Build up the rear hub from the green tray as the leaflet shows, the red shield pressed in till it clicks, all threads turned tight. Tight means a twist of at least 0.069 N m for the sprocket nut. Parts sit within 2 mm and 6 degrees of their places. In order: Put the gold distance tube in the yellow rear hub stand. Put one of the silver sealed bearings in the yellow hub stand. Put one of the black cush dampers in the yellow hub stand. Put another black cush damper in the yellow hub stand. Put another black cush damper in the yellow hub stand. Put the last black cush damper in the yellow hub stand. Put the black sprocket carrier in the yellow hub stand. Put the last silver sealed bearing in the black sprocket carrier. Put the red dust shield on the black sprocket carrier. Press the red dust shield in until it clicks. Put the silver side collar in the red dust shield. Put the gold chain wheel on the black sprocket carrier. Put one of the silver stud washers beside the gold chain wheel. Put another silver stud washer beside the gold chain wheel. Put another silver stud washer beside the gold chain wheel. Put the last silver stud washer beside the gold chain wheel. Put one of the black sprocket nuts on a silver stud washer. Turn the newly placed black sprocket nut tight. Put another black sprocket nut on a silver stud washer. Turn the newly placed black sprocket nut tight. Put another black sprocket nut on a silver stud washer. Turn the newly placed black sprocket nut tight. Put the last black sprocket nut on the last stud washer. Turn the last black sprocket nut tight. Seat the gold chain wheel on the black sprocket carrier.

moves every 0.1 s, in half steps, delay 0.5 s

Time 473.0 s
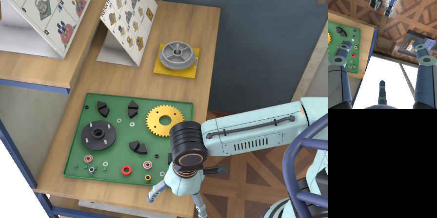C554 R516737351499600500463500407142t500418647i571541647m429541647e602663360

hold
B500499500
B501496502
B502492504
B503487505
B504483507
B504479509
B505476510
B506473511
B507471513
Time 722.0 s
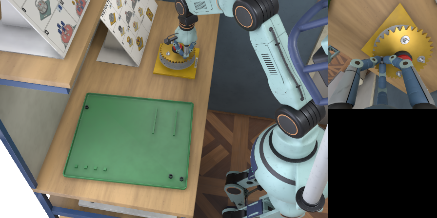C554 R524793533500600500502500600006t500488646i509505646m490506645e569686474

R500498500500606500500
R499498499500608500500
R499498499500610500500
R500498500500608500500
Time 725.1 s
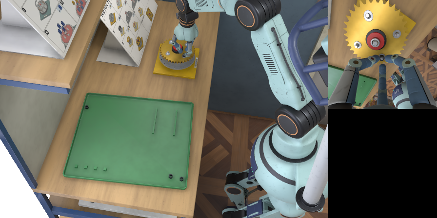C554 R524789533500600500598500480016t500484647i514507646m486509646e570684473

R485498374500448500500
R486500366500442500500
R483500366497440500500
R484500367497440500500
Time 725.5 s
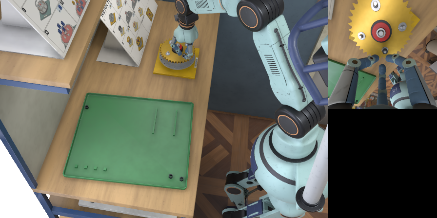C554 R523787526500600500599500489019t500482647i515509647m485509647e572681468

R484500370499440499500
R483498369499440499500
R484498367497440500500
R483500366497440500500
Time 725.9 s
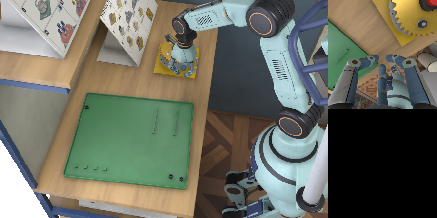C554 R521787499499600501596500527019t500482647i516509647m485508646e575674454

R483500366497438500500
R481500364497438500500
R481500367497440500500
R481500364497442500500
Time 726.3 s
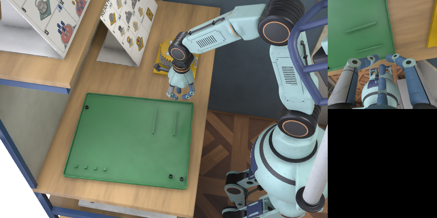C554 R518787470500600501574499567019t500482647i516509647m485508646e579669442

R481500370497446500500
R484500386497454500500
R487502404497464500500
R490514431497476500500
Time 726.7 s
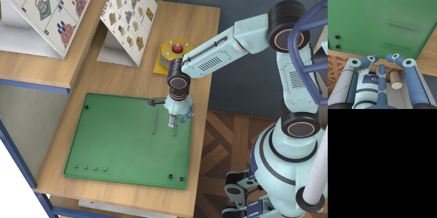C554 R515787441500600501536499593019t500482647i516509647m485508646e581668435

R493530458497484500500
R497550481
R499562496
R500550500
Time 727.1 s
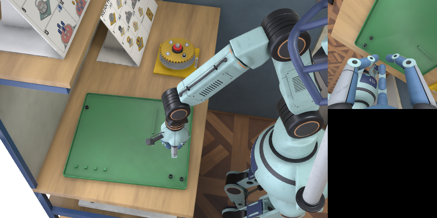C554 R512787412500600501496499600019t500482647i516509647m485508646e578669428

R499530501
R500516500
hold
hold
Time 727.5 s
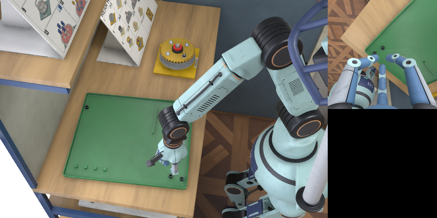C554 R511793402500600500482500598019t500482647i516509647m485508646e572672424

hold
hold
hold
hold
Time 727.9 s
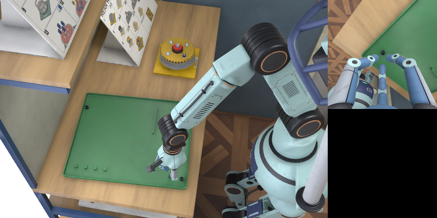C554 R511801402500600500483500598019t500482647i516509647m485508646e567675422

R499506501500498500500
R499512501500496500500
R497520500500494500500
R497530500500492500500
R499534501500494500500
R499532501
R500524500
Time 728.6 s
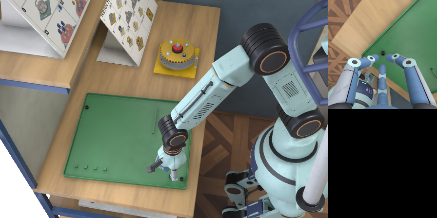C554 R511802402500600500482500598019t500482647i516509647m485508646e566675422

R500516500
hold
hold
Rt500505500i495497500m504498500
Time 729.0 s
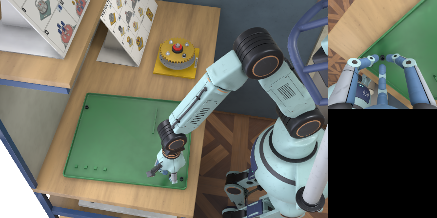C554 R510809402500600500477500597019t500482647i516509647m485508646e562678421

hold
Rt500505500m504498500
Rt500506500i495497500m504498500
Rt500501499i499499499m501500499
Rt500504498i495497497m505497497
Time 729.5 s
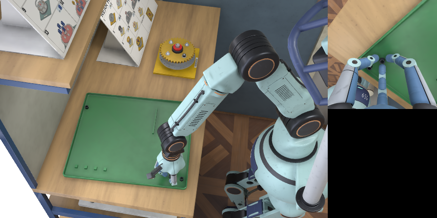C554 R510811402500600500477500597019t500482647i515509647m485508646e560680421

Rt500507496i490494494m509494494
Rt500509495i488494493m511493493
Ri489494494m511494494
Rt500508496
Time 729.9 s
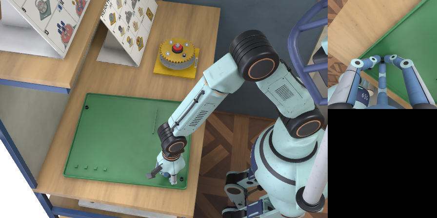C554 R510811402500600500477500597011t500487647i511507647m488507647e560680421

hold
hold
R499484511500492500500
R500462527500480500500
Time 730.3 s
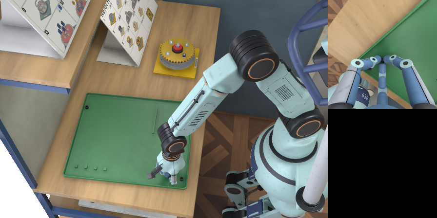C554 R510812402500600500477500597008t500488646i510506646m489506646e560680421

R501430552500464500500
R502406578500450500500
R504400601500438500500
R503408618500426500500
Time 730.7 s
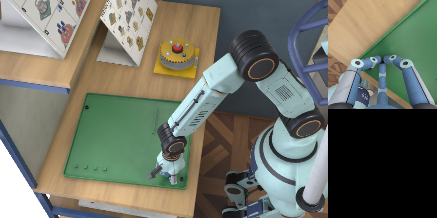C554 R510812402500600500477500597008t500488646i510506646m489506646e560680421

R502438626500422500500
R502470626501422499500
R500488630501420499500
R499498629501422499500
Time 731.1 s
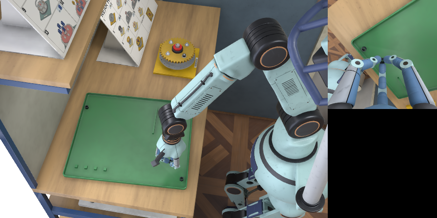C554 R510798413500600500453500588008t500488646i510506646m489506646e570673427

R502502629503422500500
R502502629503422500500
R501500628503422500500
R500502630503420500500
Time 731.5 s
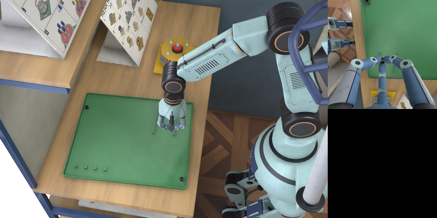C554 R510783440499600499413500549008t500488646i510506646m489506646e580668435

R502502629500422500500
R501502628500424500500
R500502630503422500500
R502502626503422500500
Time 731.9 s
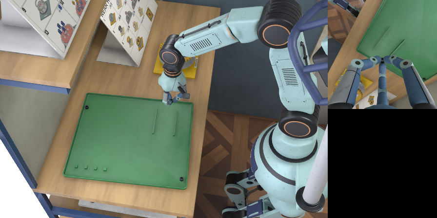C554 R510783468500600499400499491008t500488646i510506646m489506646e577670442

R502502629501420501500
R501504628501422501500
R501504628503422500500
R501502625503424500500
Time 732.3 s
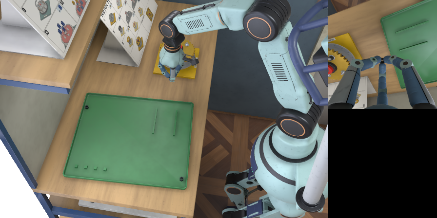C554 R510783496500600499423499437008t500488646i510506646m489506646e571676454

R502502611501430501500
R500502588501442501500
R500502561501458501500
R499504535501476501500
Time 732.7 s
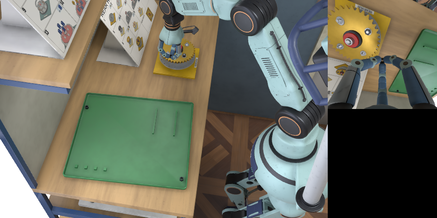C554 R510783524500600499472499404008t500488646i510506646m489506646e566685469

R500512516503490500500
R501522504
R500528500
R499528499
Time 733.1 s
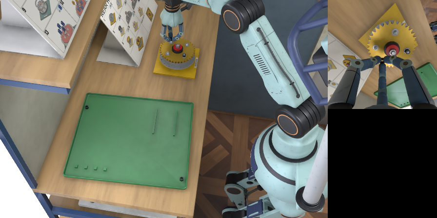C554 R510783549500600499524499403008t500488646i510506646m489506646e563698484

R499516499
R500504500
R500500500
hold
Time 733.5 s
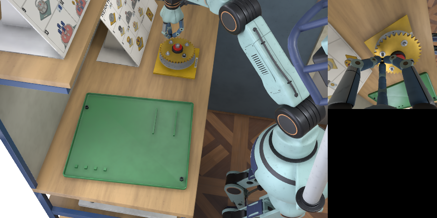C554 R510786553500600500534500406008t500488646i510506646m489506646e562701487

hold
hold
hold
hold
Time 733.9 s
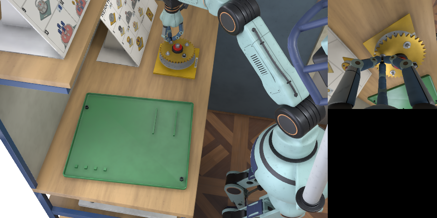C554 R510789553500600500534500406008t500488646i510506646m489506646e562702487

R501502499
hold
R501502499
R500504500
R500506500
R500508500
R500510500
R500510500
R499506499
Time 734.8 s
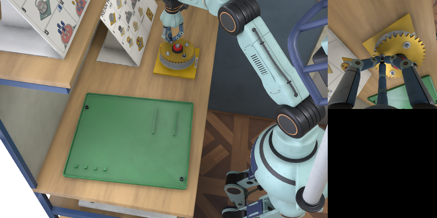C554 R510790553500600500534500406008t500488646i510506646m489506646e562702487

R499504499
R499504501499498501500i490493494m509494495
hold
R499504499500500500500
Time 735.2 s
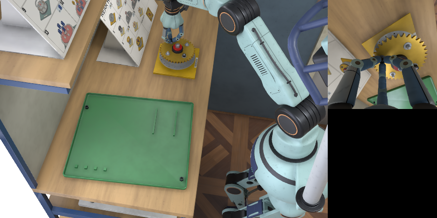C554 R510792553500600500534500406008t500488646i510506646m489506646e561703488

hold
hold
R499504501500524500500
R499504501500550500500
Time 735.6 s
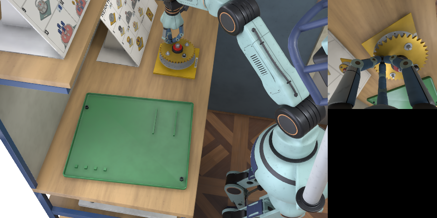C554 R510792553499600500535500406008t500488646i510506646m489506646e561703488

R499504499500576500500
R499504499500598500500i489495493
R499504501499608499500
R499504501497608500500
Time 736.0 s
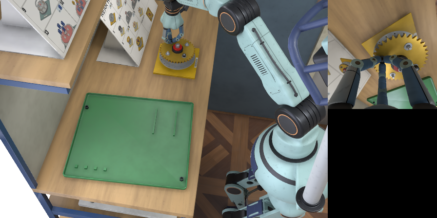C554 R510792553499600500532500405008t500488646i510506646m489506646e562703488

R500504500499610501500
R500504500500608500500
R499504501499608499500
R499504501499610499500
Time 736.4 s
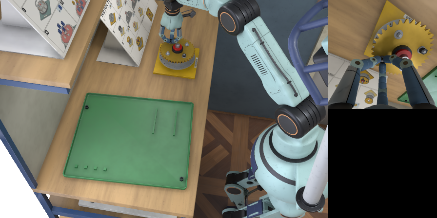C554 R510792553499600501472500404008t500488646i511505646m490506646e562702487

R500502500500608500500
R500502500500608500500
R500504500500610500500
R500504500500606500500
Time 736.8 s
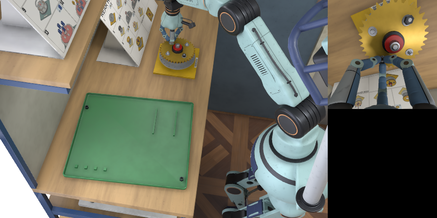C554 R510792553499600500410499456008t500488646i511505645m490506646e562703488

R500502500499608501500
R499502501499610501500i489495495m508494496
R500502500499608499500
R500502500499608499500
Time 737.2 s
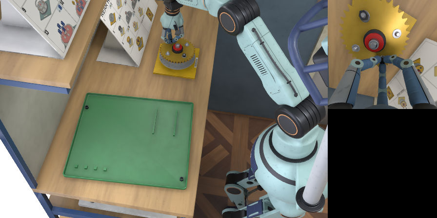C554 R510792553499600500407499536008t500488646i511505645m490506646e562703488

R500504500500608500500
R500502500500608500500
R500502500500606500500
R500504500500608500500
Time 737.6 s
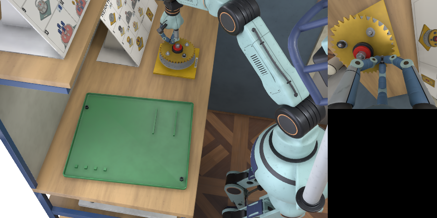C554 R510792553499600500463499593008t500488646i510506646m489506646e562703488

R500502500500608500500
R500502500500608500500
R500502500500610500500
R500502500500608500500
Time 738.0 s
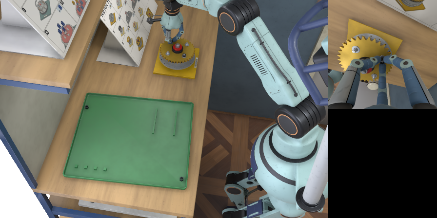C554 R510792553499600500542500591008t500488646i510506646m489506646e561703488

R500502500499608501500
R500502500499600501500
R499502499500564500500
hold
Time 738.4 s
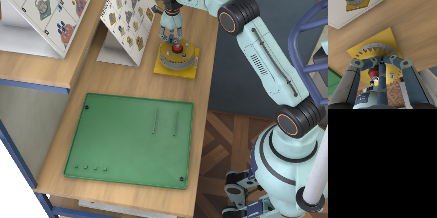C554 R510792553499600500595501531008t500488646i510506646m489506646e561703488

hold
hold
R500500500500496500500t500504498i494498497m505497497
R500498500500488500500t500499500i499500500m501500500
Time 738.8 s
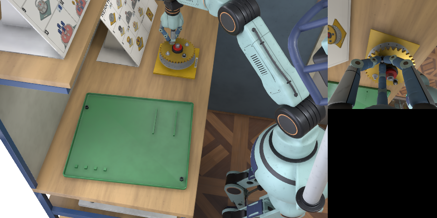C554 R510792553499600500591501458008t500488646i510506646m489506646e562703488

R499498499500470500500t500498500i502501500m498501500
R499498499500450500500t500497500i502501500m498501500
R500498500500424500500
R500498500500404500500t500499500
R500500500500398500500
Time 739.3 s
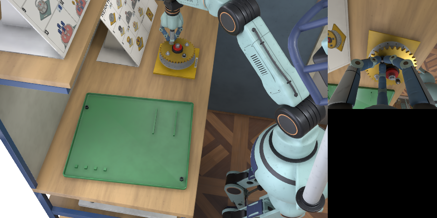C554 R510792553499600500589501455008t500488646i510506646m489506646e562703488

R500500500500394500500
R500500500500392500500
R500500500501394501500i501500500
R500500500501392501500t500499500m499500500
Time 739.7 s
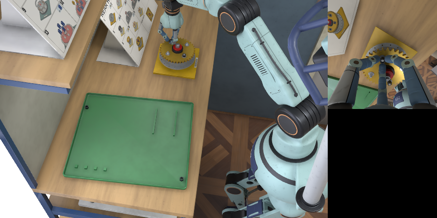C554 R510792553499600500600501491014t500485646i513508647m487507646e562702487

R500500500500394500500
R500500500500394500500
R500500500500392500500
R501500501500394500500m500501500
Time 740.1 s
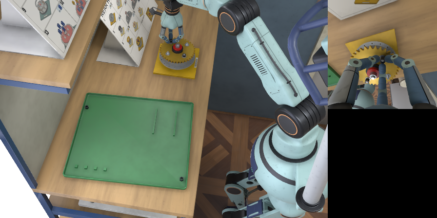C554 R510792553499600500576501565014t500485646i513508646m487508646e562703488

R500500500500396500500
R500500500501394501500
R500500500501394501500
R500500500501394499500m499500500
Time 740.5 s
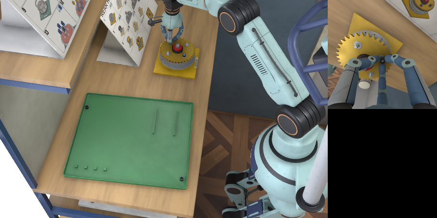C554 R510792553499600500506500600015t500484646i514508646m486508646e562703487

R500500500501394499500
R500500500500392500500
R500500500500394500500
R500502500500394500500
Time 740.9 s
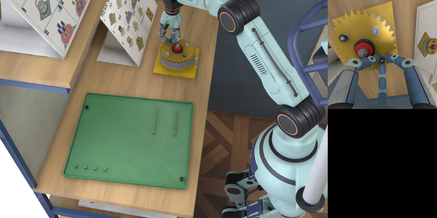C554 R510792553499600500432499573016t500484646i514508646m486508646e562702488

R500500500500394500500
R500500500500396500500
R500500500501394501500
R500500500501394501500
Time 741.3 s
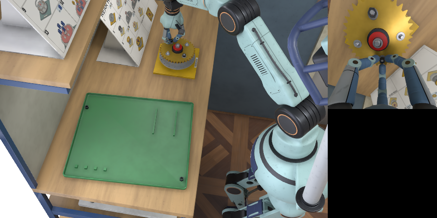C554 R510792553499600500400499500016t500484646i514508646m486508646e562702487

R500500500501400499500i501501500
R500502500501424499500
R500502500500452500500
R500504500500476500500
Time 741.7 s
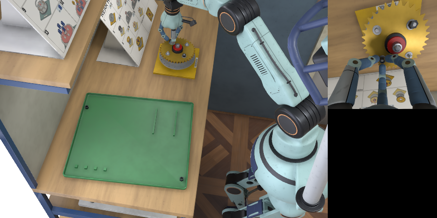C554 R510792553499600500430499428016t500484646i514508646m486508646e562703488

R500506500
hold
hold
hold
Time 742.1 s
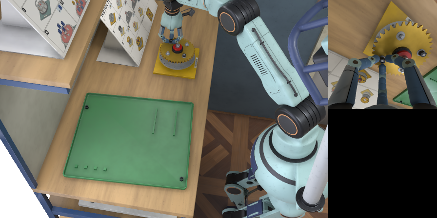C554 R510792553499600500494500400017t500484646i514508646m486508646e561703488

R500500500500502500500t500504500i496498500m504498500
R500500500500506500500
R500500500500510500500t500504500i496498500
R500500500500518500500t500500501i496497500m504498500
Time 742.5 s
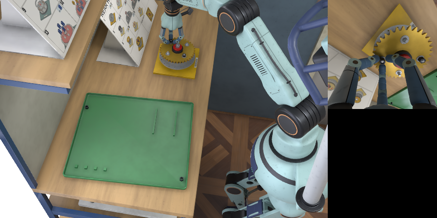C554 R510793553499600500505500400017t500484646i515508646m486508646e561703488

R500500500500538500500t500501499i498499499m501499499
R500500500500558500500t500505498i494497497m505496497
R500500500500582500500t500509496i490495494m509494495
R500500500499600501500t500509496i489495494m510493494
R500500500499606501500i489495494
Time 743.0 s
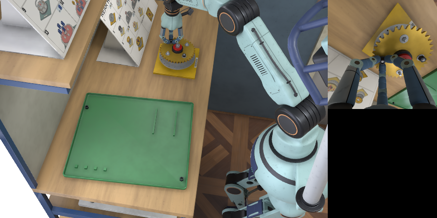C554 R510793553499600500501500400011t500487647i512507647m488507647e561703488

R500500500500606500500
R500500500500606500500
R500498500499608499500
R500498500499608499500
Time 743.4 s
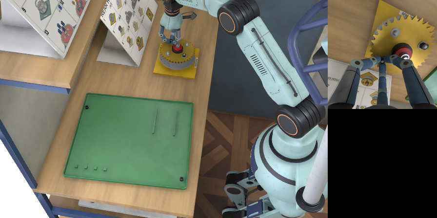C554 R510793553499600500459500409009t500487646i511506647m489507646e561703488

R500500500500606500500
R500498500500606500500
R500498500500608500500
R500500500500608500500
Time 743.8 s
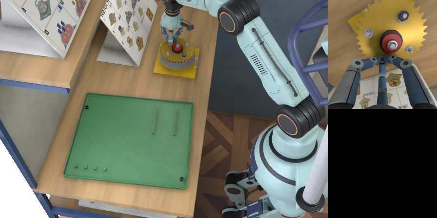C554 R510793553499600500406499466008t500488646i511506646m490506646e562703488

R500498500500606500500
R500498500499606501500
R500500500499610501500
R500498500500608500500
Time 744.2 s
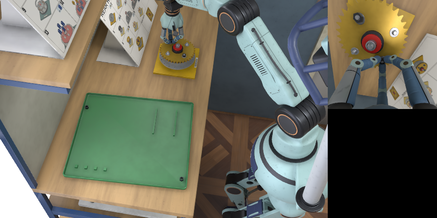C554 R510793553499600500411499545008t500488646i511506646m490506646e561703488

R500498500500606500500
R500498500500608500500
R500498500500608500500
R500498500500606500500
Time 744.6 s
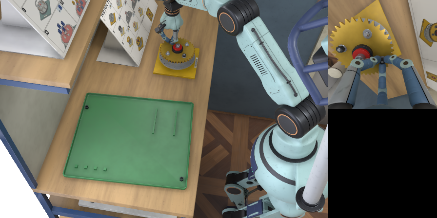C554 R510793553499600500472500596008t500488646i510506646m489506646e561703488

R500498500500606500500
R500498500500608500500
R500498500500606500500
R500498500500608500500
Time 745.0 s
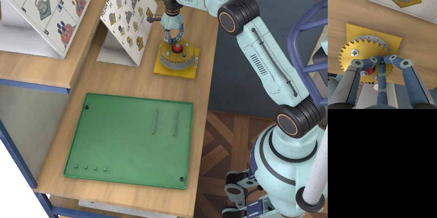C554 R510793553499600500552501585008t500488646i510506646m489506646e561703488

R500500500500600500500
R500498500500562500500
R500498500500520500500
hold
